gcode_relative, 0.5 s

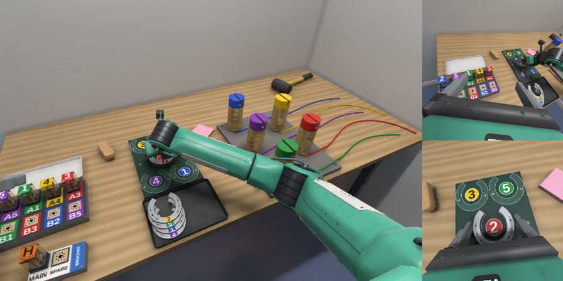R 769 -61 835, 59 5 -81, 9 -100 0, 94. L 561 287 1054, 73 -35 -59, -39 -92 6, 110. Camera 135 -26 1416, 71 -25 -65, -33 -94 0

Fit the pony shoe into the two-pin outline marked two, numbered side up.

T1 G91 G1 X-0.8 Y-0.5 Z-6.1 A0.0 B0.0 C0.0 S85.0
